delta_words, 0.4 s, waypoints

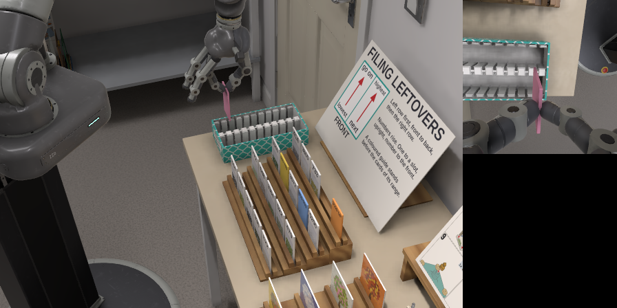R -63 953 1339, -10 99 -3, -96 -10 -26, 0, tips 0 -13 175, 30 96 176, 0 9 178, -30 96 176. Base. Camera 1946, -3 67 75, 100 5 0

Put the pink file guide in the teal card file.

R left 16 down 6 away 23 tipaway 0t500508497i500500500m500486494r500500500 B500500500
